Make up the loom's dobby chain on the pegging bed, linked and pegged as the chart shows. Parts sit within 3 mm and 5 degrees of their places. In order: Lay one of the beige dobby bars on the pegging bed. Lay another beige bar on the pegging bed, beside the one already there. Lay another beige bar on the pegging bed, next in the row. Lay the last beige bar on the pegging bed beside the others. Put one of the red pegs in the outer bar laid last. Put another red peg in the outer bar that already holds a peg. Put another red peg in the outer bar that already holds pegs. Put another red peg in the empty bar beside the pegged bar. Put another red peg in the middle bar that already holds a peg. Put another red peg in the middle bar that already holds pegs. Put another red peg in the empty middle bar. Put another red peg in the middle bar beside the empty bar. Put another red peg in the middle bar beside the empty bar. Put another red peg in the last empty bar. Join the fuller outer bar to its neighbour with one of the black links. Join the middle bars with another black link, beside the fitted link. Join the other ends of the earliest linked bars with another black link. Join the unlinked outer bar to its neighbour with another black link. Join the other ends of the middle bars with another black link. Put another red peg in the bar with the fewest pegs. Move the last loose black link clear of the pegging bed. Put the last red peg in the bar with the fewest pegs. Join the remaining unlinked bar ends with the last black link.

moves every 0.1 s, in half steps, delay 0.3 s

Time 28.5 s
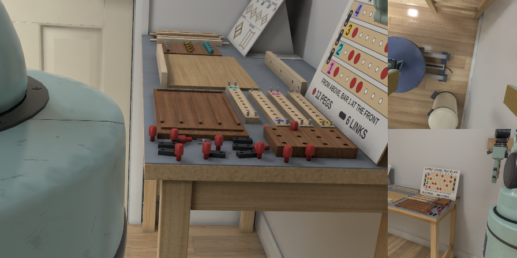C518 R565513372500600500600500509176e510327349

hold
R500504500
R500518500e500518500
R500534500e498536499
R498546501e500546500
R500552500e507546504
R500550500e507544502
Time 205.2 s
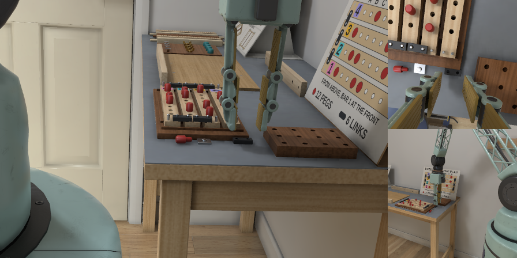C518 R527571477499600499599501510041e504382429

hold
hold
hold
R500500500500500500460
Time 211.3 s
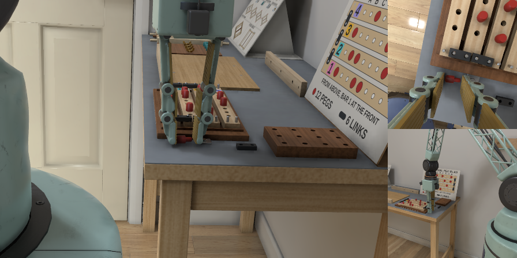C518 R501574474500600500598500518033e487380432

R499500498500500500467
hold
R500500500
hold
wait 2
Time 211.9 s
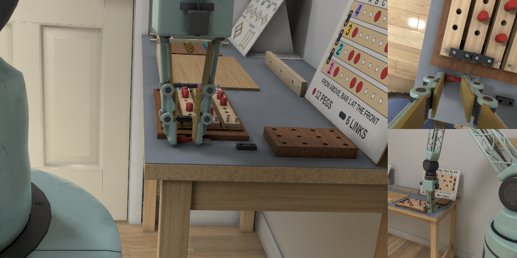C518 R501574474500600500598500518028e487380432

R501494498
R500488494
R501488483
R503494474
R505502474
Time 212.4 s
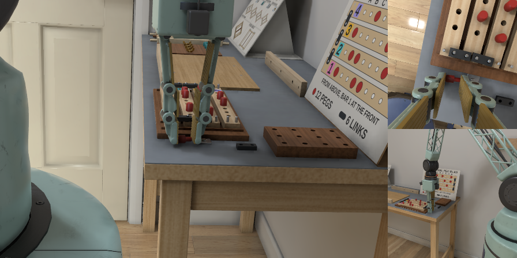C518 R501573474500600500598500518027e487378431

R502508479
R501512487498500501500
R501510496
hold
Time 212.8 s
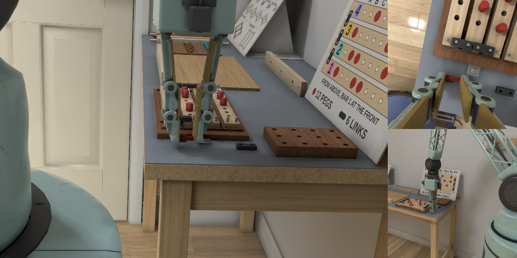C518 R501572468500600501598500518027e488377429

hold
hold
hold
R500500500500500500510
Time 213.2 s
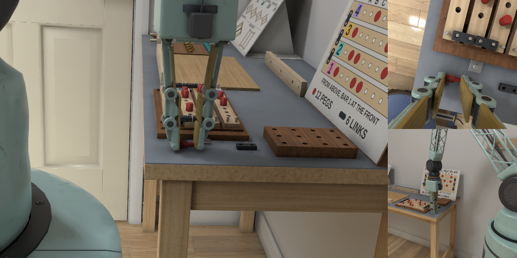C518 R502574467500600500598500518028e489378430

R500500500500500500508
hold
hold
hold
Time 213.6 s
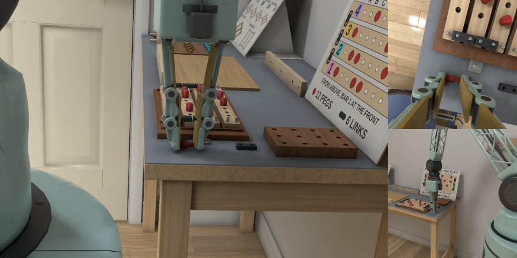C518 R502574467500600500598500518028e489378430

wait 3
R500484500
R500468500
R500452500
R498450501499498498489
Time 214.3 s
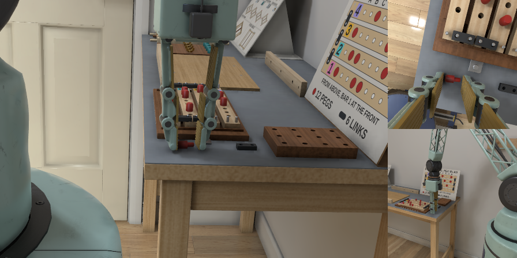C518 R502574467500600500598500518035e488377429

R498460499493488491500
R498476499489478484500
R497490503486472479500
R496492499482466474500
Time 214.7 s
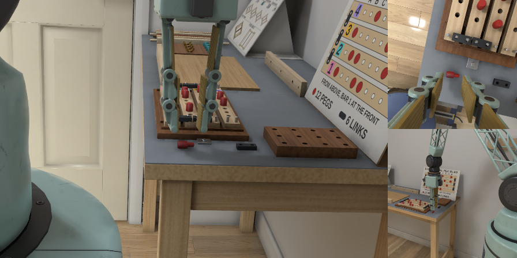C518 R501563467502600500598499520035e484371422

R496494501479460471500
R496496501476454467500
R494498502471450465500
R492502502471446463500
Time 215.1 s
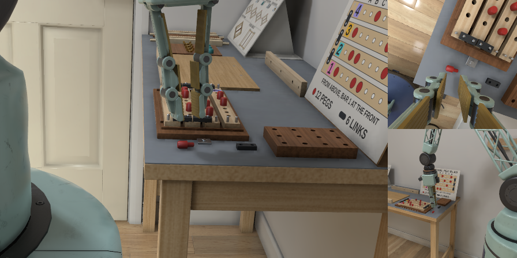C518 R501561467518598491589488543024e473371426

R494500502473446462500
R494500500473446464500
R492500502476448465500
R492500502479448464500
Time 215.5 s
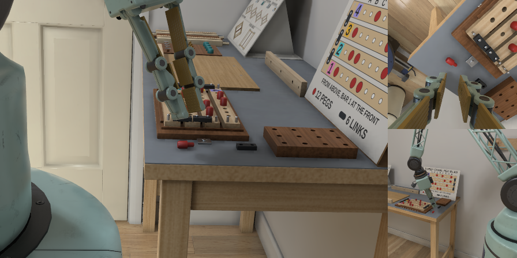C518 R500560467545588485562482576024e457378436

R492500500481448464500
R492506500481448462500
R492512500483450461500
R492522502486458465500
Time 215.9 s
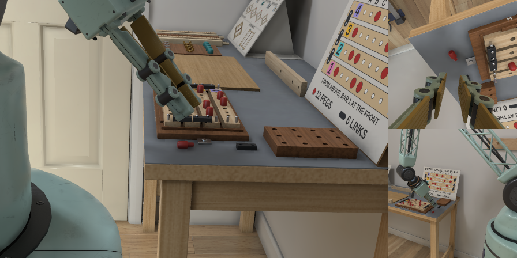C518 R498560468569572493524486596024e441386443

R494532502489466468500
R496528501491480477500
R496514501497492490500
hold
